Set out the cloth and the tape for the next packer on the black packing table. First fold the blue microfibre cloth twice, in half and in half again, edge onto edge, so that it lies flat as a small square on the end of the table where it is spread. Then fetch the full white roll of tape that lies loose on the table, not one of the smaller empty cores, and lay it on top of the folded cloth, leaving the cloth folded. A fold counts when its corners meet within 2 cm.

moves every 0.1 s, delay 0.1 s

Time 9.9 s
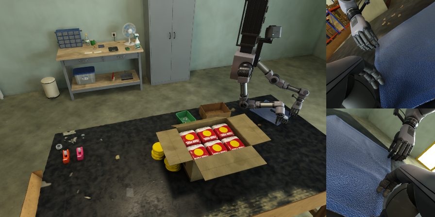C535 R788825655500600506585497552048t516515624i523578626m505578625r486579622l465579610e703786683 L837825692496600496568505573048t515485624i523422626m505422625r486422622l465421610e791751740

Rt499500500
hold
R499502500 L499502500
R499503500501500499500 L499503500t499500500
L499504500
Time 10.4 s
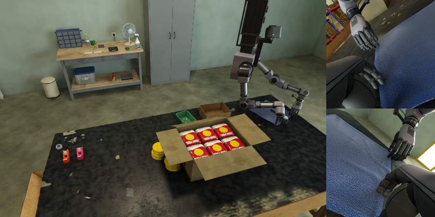C535 R788825655501600506585496552048t516515624i523578626m505578625r486579622l465579610e703786683 L837825692497600496568505573048t515485624i523422626m505422625r486422622l465421610e791751740

R499503501 L499504500500499500500
R499504501t498500500
Rt499502500i500497500m500498500r500498500l500499500 Lt499499500i500503500m500502500r500502500l500501500
R500503501t499501500i500499500m500500501r500495500l501496500 L498503500i500502500m500501500r500505500l501504500
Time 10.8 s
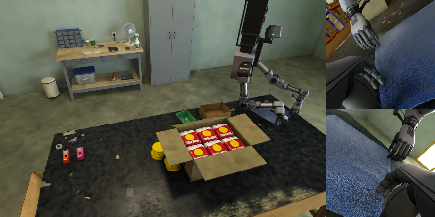C535 R788825655501600506586496552048t516515624i523578626m505578625r486578622l465579610e703786683 L838825692497600497567504574047t516484624i523423626m505422625r486422622l465421610e790751740

Rt500517497i499491498m500496499r501494500l501494500 L497503499t500483497i499509498m500504499r501506500l501507500
R500504501t502534491i499483496m500491498r500495500l501494500 Lt502467491i499517496m500509498r500505500
R501503501t504544484i498477493m500487496r500496500l501496500 L497503499t504457485i498523494m500512497r500504500l501504500
R501502502t504533486i498481494m500487497r500495500l501495500 L498502500t504468486i498519494m500513497r500505500l501505500
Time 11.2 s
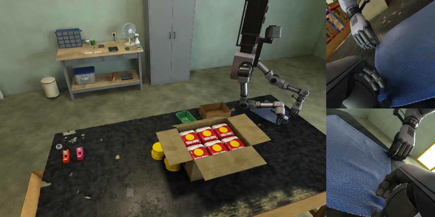C535 R788826656501600507585496552007t517544617i522562622m505571624r487572622l467572610e703786683 L837826691497600497567505574007t517456617i522438623m505430624r487428622l467428610e790751740

R501502501t502518492i499485496m500488498r501493500l501493500 L499501499t502482492i499515496m500511498r501508500l502507500
R501502501i499484496m500491499r501492500l502493500 L499502499t502484493i499517495m500509499r501508500l502508500
R501503501t502516492i498482494m500491498r501493500l501493500 L498503499t502483492i498518494m500508498r501507500l501507500
Rt503518491i498481493m500490498r501494500l501494500 Lt502481490i498520493m500509497r501506500l501506500
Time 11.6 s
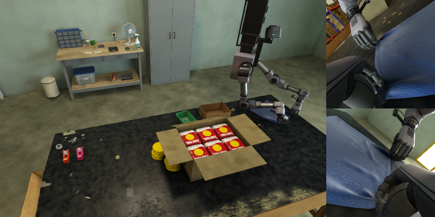C535 R789826656502600507585495552000t517547617i522561624m505563623r488563622l468564610e703786683 L837826691497600496567505574000t517452617i522438624m505438623r488437622l468437610e790750740

R500504501t503519490i498480493r500496500l501495500 L497504499t502481489m500509497
R500504501t503520489m500491497r500497500 Lt502480489i498521492m500509497r500503500l501503500
R500504501t503521489i498479492m500490497r500497500l501497500 L497504499t503479488i498521492m500509497r500502500
Rt503522488i498478491m500490497r500497500 Lt503478488i498522492m500510497r500502500l500502500
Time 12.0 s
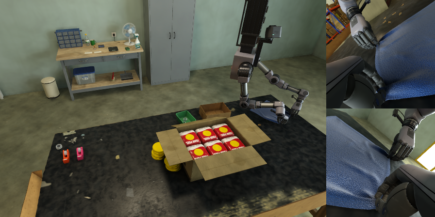C535 R790826657502600507585495552000t517547618i522560625m505560624r488558622l470559610e704786683 L836826690496600496567505574000t517452618i522439625m505440624r488442622l469441610e790751740

R499503501t503523487m500490496r500497500l501498500 Lr500502500l500502500
Rm500489496l500498500 L498504500t503477487i498522491m500510496r500502500l500502500
Rt503524487i498477491r500498500 Lt503476486i498523490m500511495r500503500l501503500
Ri498477490l500498500 L498504500t503475486
Rt503525486i498476490m500488495r500498500
Rl500498500 Li498524490
hold
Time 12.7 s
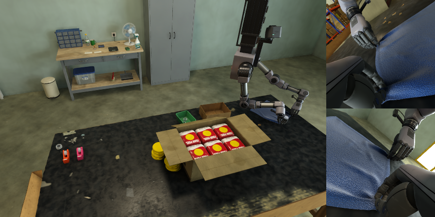C535 R790825657502600507585495552000t517547619i522560626m505560625r489554622l470555610e704786683 L837826690496600496567505574000t517452619i522439625m505440625r489446622l470445610e790750739

Rt503526485i498475489m500487495r500499500 L497503501
R498502501499500499500 L497502502499500499500t503475485m500512495r500501500
R496499502498500496500l500499500 L496499503497500498500i498525489l500501500
R495495503497499493500t503527484i498474488m500486494r500499500 L495494505494500498500t504474485
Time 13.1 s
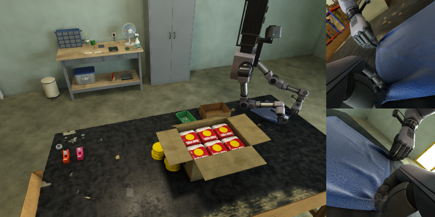C535 R790825657505600505585493552000t517548620i522560626m505560626r489553622l470554610e703786684 L836825690498600494567506574000t517452619i522439626m505441625r489446622l470445610e787755741

R494491505497498491500r500498500l500498500 L494490507492500497500r500501500
R495486505496497488500 L494486509490500496500m500512495
R493485506495497487500t504526484i498473488 L492483510489500495500t504474484i498526488m500513494r500501500l500501500
R491484507494497485500 L490483512487500495500
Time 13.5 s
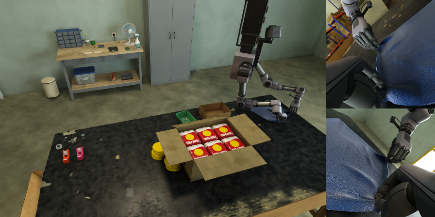C535 R787819659523597499580481556000t516549619i522560626m505559626r489551622l471552610e695787689 L833818694504598478568513572000t517452620i522439626m505441625r489448622l471446610e778767748

R491484508494496485500m500486493 L489483513487501495500t504473484
R491485509494496485500t504527484 L489485514487501496500
R492486508495497485500l500499500 L490485513487500496500
R490486509495497485500r500499500 L489487514487500496500r500501500
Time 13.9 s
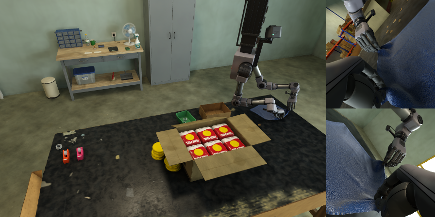C535 R785813662542591494573471562000t516549620i522560626m505560626r489551622l471552610e685787695 L829812698510592463569520569000t516451620i522439626m505441625r489448622l471447610e770776759

R490488509495497486500i498473487m500485493 L488488514488500496500i498527489
R492490508496497488500m500484493 L490491512490500496500
R494494506497498491500i498472487 L493494509492500497500i498527488l500501500
R497497503498499495500 L497497504t504473483i498527488m500514494
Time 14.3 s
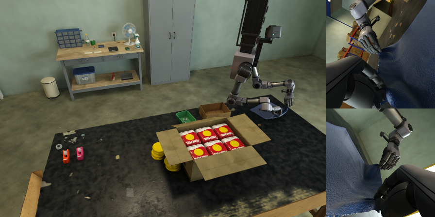C535 R782808665557582490565463566000t516550620i522560627m505560627r489550622l471552610e676786698 L825808703515585450571526566000t516452620i522439626m505441626r489449622l471447610e764781769

R499499501t504527483r500499500l500499500 L499499501t504472483
Li498528488r500501500
Ll500501500
Lm500514493
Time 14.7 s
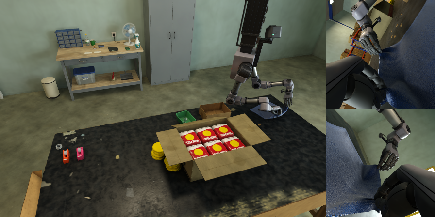C535 R781808665558581490564462567000t516550620i522560627m505560627r489549622l471551610e675786699 L825808703515585449571527565000t516452620i522440627m505442626r489449622l471448610e764781770

Lt505471482i498528487r500501500
R500501500 Lm500514493
R500501501
hold
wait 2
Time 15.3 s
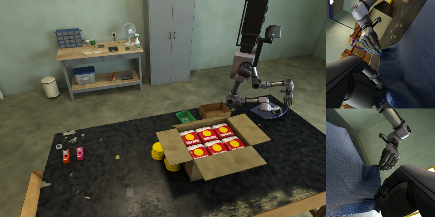C535 R781808666558581490564462567000t516550620i522560627m505560627r489549622l471551610e675786699 L825808703515585449571527565000t516452620i522440627m505442626r489450622l471448610e764781770

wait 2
B497502499
B490510495
B479521489
B469531484
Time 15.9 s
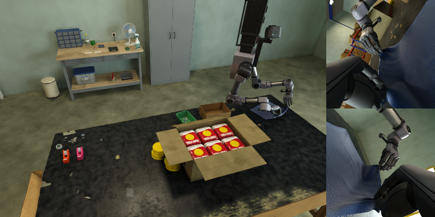C535 R780808667558581489565462566000t516550620i522560627m505560627r489549622l471551610e673786705 L824808704515584449571527565000t516452620i522440627m505442626r489450622l471448610e762781774

B461538481
L499500501 B457542478
B458541478
L500500500499500500500 B462538480
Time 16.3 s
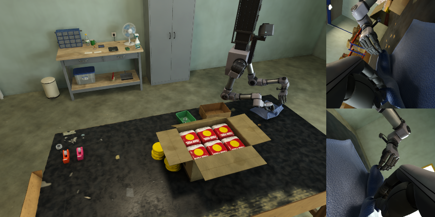C535 R766808688557581486569462562000t516549620i522560627m505560627r489549622l471551610e663786729 L813808722511585448576527560000t516452620i522440627m505442626r489450622l471448610e757781793

B468532484
B477523488
B488512494
hold
